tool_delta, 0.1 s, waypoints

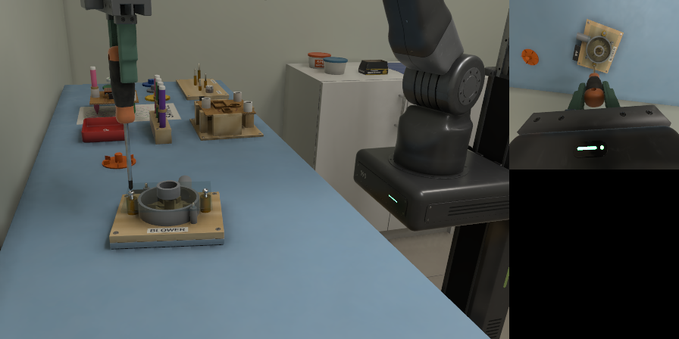R -168 119 617, -1 100 0, 49 0 -87, 31. Base. Camera 1172, 1 38 92, 100 -3 0

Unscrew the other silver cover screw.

R500500508499500507490 B500500500
